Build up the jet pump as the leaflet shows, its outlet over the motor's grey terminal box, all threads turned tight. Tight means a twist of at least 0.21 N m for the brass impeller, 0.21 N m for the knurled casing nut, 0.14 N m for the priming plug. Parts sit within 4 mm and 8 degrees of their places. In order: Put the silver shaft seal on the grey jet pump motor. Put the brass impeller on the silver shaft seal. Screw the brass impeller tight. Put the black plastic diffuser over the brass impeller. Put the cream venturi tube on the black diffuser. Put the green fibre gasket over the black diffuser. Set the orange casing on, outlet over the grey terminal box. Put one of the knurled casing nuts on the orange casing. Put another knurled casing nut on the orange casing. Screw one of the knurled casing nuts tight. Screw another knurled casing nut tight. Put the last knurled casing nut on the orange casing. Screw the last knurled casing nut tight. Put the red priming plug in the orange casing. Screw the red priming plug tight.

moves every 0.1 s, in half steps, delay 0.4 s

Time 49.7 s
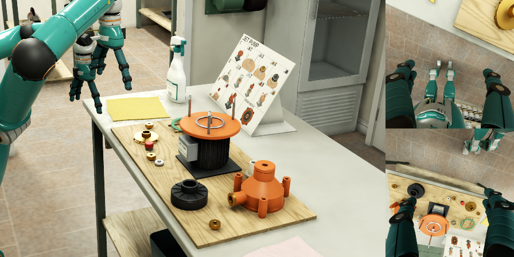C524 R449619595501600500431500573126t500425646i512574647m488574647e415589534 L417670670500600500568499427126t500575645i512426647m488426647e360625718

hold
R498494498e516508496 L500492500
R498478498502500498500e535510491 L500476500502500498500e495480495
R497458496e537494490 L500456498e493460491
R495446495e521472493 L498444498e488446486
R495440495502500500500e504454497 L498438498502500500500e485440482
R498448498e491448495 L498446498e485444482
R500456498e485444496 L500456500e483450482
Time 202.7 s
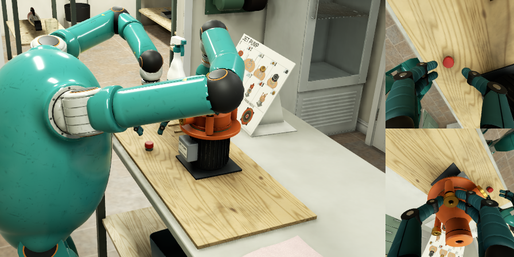C524 R519642601502598519407495535020t500481645i512518646m488519647e519598517 L472681643500600500600500497046t500532645i512469647m488469647e440607709

R498500498503610522500
R498500500503608522500e493484497
R498500500503608520500
R498500500501608520500
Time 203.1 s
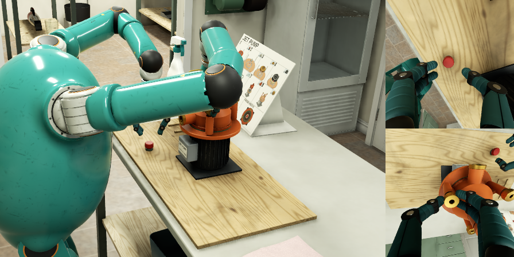C524 R518643601502598518462484591020t500482645i512519646m488520647e518595516 L472681643500600500600501497046t500532645i512469647m488469647e439607709

R500500500501608522500
R500502500503610520500e493486497
R500500500503610520500
R500500500501610520500e492480499
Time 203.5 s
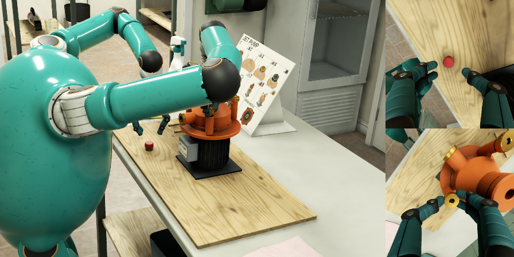C524 R518643601502598519542482589020t500482645i512519647m488520647e517591516 L472681643500600500600500497046t500532645i512469647m488469647e439607709

R500502500501608520500
R500500500503608520500
R500500500503608520500
R500502500501610522500e492482501
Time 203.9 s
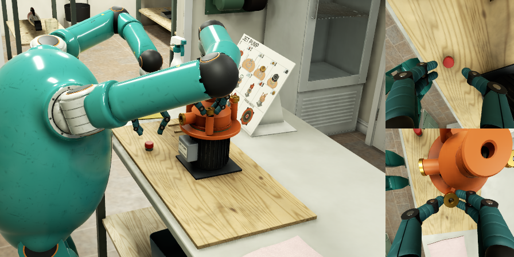C524 R518642601502598519595492530020t500482645i512519647m488519646e516588516 L472681643500600500600500497046t500532645i512469647m488469647e439607709

R500500500501606520500
R500500500502586516500t500510496i500496499m500494498
R500500500502564512500
R500500500501534508500
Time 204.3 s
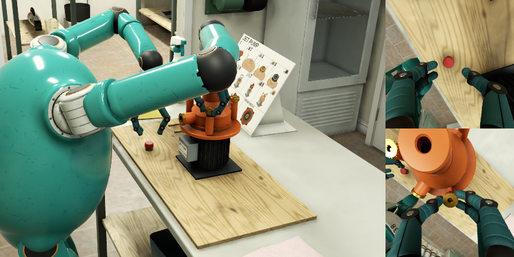C524 R518642602502598519588507453020t500480646i512518646m488517646e514585516 L472681643500600500600500497046t500532645i512469647m488469647e439607709

hold
R500500500502502500500
hold
hold
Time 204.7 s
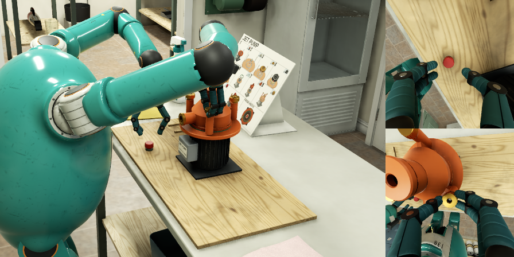C524 R518643602502598519540516410020t500480646i512517645m488517645e513582517 L472681643500600500600500497046t500532645i512469647m488469647e439607709

Rt500508497i500497499m500496499
R500500500500502502500t500503499i500499500m500499500
Rt500499500i500501500m500501500
R500500500500498500500t500498500i500502500m500502500
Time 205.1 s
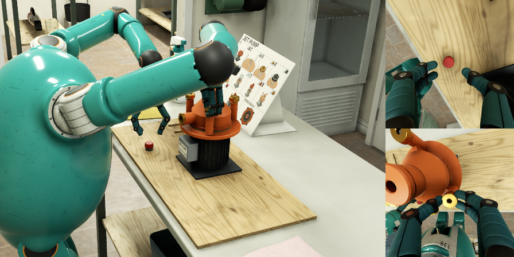C524 R518643602502598519535517408020t500480646i512517645m488517645e513582517 L472681643500600500600500497046t500532645i512469647m488469647e439607709

R500500500501478496500t500497500i500504500m500503500
R498500500500452490500t500496500i500504500m500504500
R500500500500422486500t500496500i500506501m500506501e502506500
R500500500497402482500i500504501m500504501
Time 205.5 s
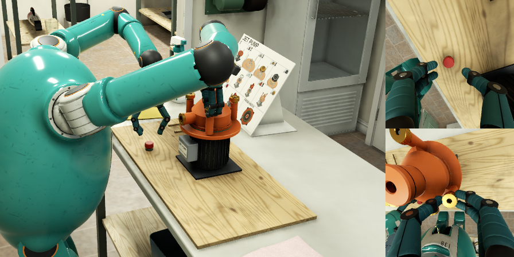C524 R518643602502598519535517408023t500478646i512518646m488518646e513582517 L472681643500600500600500497046t500532645i512469647m488469647e439607709

R498500498499394480500m500503501
R498504498499392480500t500500499
R500500498499392480500i500501500m500501500e506514499
R502500498497392480500
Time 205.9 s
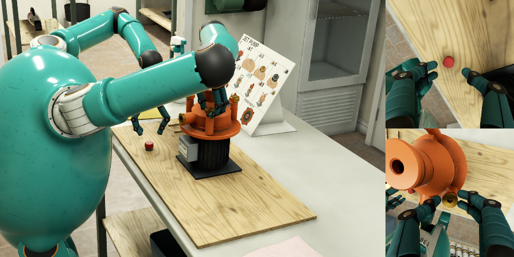C524 R518642602502598519572512431032t500474646i512523646m488523646e513584516 L472681643500600500600500497046t500532645i512469647m488469647e439607709

R500500498499392480500
R500500498499392480500
R502500500499392480500e504510499
R502500500499390478500
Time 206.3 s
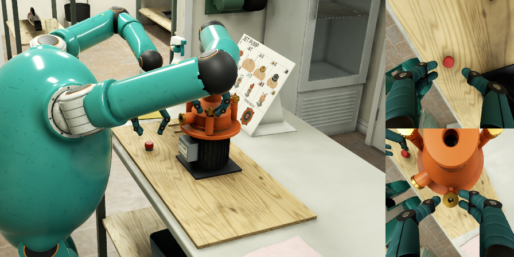C524 R518643601502598519600498504034t500474645i512525647m488525647e515587516 L472681643500600500600500497046t500532645i512469647m488469647e439607709

R502500500499390478500
R502502500497392480500
R502500500497392480500e507514503
R502500500499392480500
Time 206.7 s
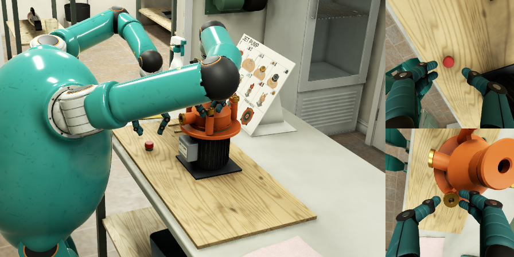C524 R518643601502598519565484574034t500474645i512525647m488525647e516590516 L472681643500600500600500497046t500532645i512469647m488469647e439607709

R502500500499392480500
R500500502499392478500e505510503
R500500502499390478500
R500500502497390480500
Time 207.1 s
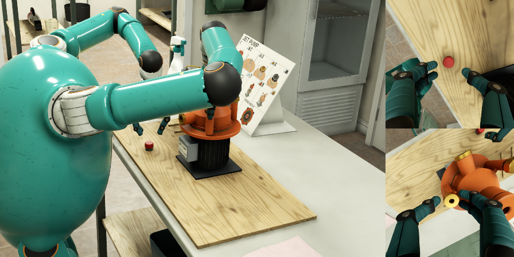C524 R518643601502598519489481598034t500474645i512525647m488525647e518594516 L472681643499600500600501497046t500532645i512469647m488469647e439607709

R502498502497392480500e503510504
R502500502499392480500
R500500502499392480500
R498504502499392480500
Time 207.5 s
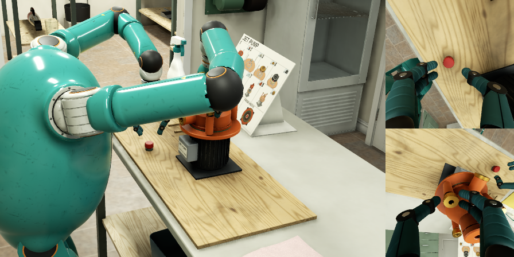C524 R519643601502598519419490558034t500474645i512525647m488525647e519597516 L472681643500600500600500497046t500532645i512469647m488469647e439607709

R498498502499392478500e505508503
R498498500499390478500
R498500500499392480500
R498500502499396480500e503510504
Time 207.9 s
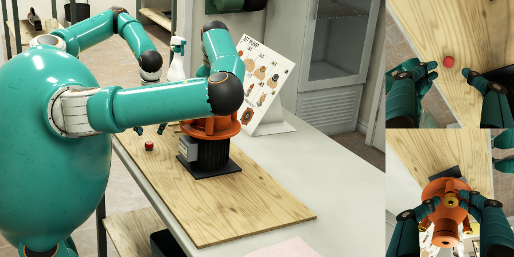C524 R519643601501598519402505483034t500474645i512525647m488525647e520600518 L472681643500600500600500497046t500532645i512469647m488469647e439607708

R500500502500414484500
R500500500498436488500
R500500500499466494500
R500500500500488498500
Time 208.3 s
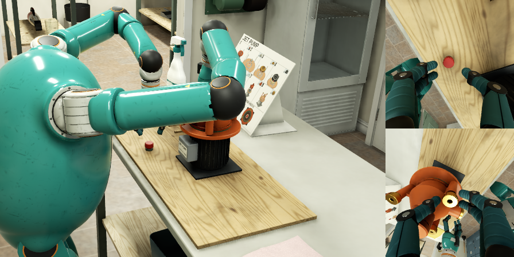C524 R518642602502598519446517418034t500474645i512525647m488525647e521603518 L472681643500600500600500497046t500532645i512469647m488469647e439607709

hold
hold
R500500500500500500500t500504500i500496500m500496500
R500500500500498498500i500495500m500495500
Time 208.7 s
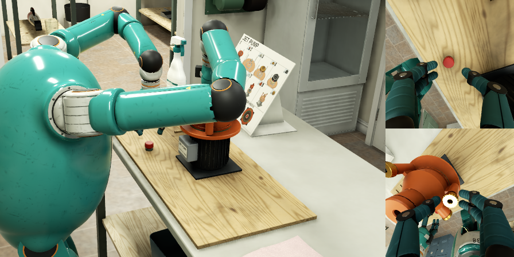C524 R518642602501598519483519403034t500474645i512525647m488525647e521604519 L472681643500600500600500497046t500532645i512469647m488469647e439607709

Rt500504500m500495500
R498500500500502500500t500504500i500495500m500495500
R500500500501522506500t500504500i500495500m500495500
R500500500502550510500t500504500
R502500500502578514500t500502499i500499499m500498499e495488495
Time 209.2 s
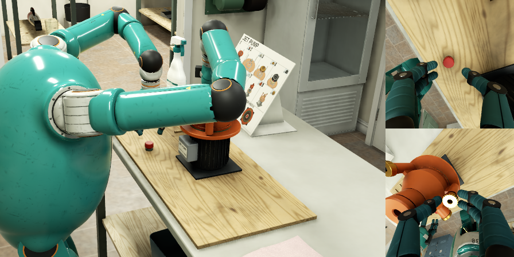C524 R518642602502598519484519403028t500477645i512522647m488522647e521604519 L472681643500600500600500497046t500532645i512469647m488469647e439607709

R502500500501598518500t500506498i500496498m500495498
R502500500501606520500t500509497i500494498m500492497
R502502500501608522500t500509497e497486494
R502500498503610520500t500509497i500493498m500491497
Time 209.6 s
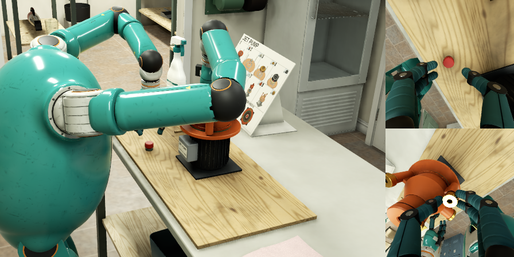C524 R518643602502598519459518410023t500479646i512519647m488519647e521604519 L472681643500600500600500497046t500532645i512469647m488469647e439607709

R500502498501610520500i500492498
R500500498501610522500
R500500498501608522500e493484495
R500500498501608520500
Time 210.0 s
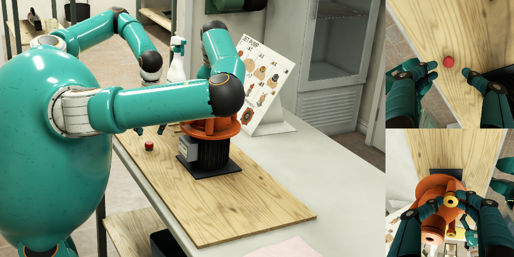C524 R519643602502598519406508466021t500481645i512519646m488519647e520601518 L472681643499600500600501497046t500532645i512469647m488469647e439607709

R500500498501610520500
R500502498503610522500
R498502498503608522500e495484493
R498500498501608520500
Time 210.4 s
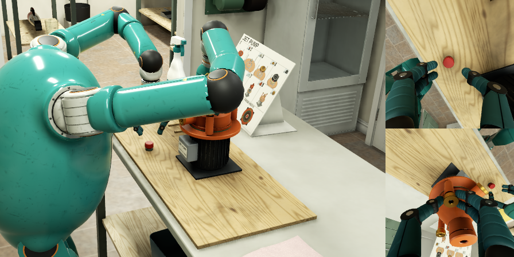C524 R519643601502598519411493545020t500481645i512518647m488519647e519598517 L472681643500600500600500497046t500532645i512469647m488469647e439607709

R498500500501610520500
R498500500503610520500
R498500500503610522500e493486495
R500500500503608522500
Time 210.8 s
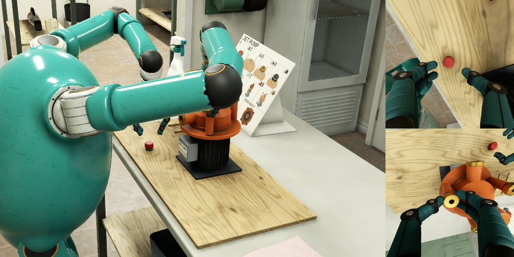C524 R518643601502598519472482594020t500482644i512519647m488519647e518595516 L472681643499600500600501497046t500532645i512469647m488469647e439607709

R500500500503608520500e491482497
R500502500503610520500
R500500500501610520500
R500500500501608522500e494484501
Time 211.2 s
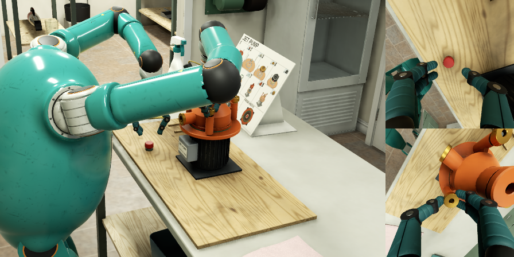C524 R518643601502598519552483584020t500482644i512519647m488519647e517592516 L472681643500600500600500497046t500532645i512469647m488469647e439607709

R500500500503608522500
R500500500503610520500
R500500500501610520500e492482501
R500500500501608520500m500494499
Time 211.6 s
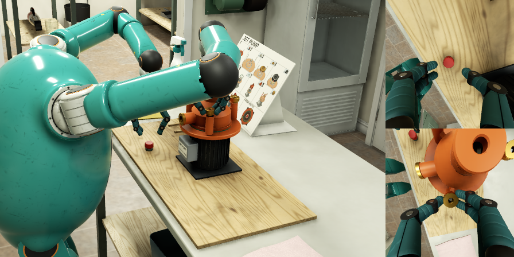C524 R518643601502598519598494520020t500481645i512518647m488518646e516589516 L472681643500600500600500497046t500532645i512469647m488469647e439607709

R500500502501606520500
R500500502503588518500
R500500500502564512500e494488499
R500500500501534506500
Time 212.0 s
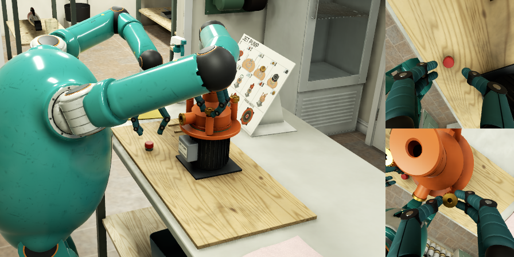C524 R518643602502598519581509443020t500480645i512517646m488517646e514585516 L472681643500600500600500497046t500532645i512469647m488469647e439607709

hold
hold
hold
R500500502502500502500t500505498i500498499m500497499
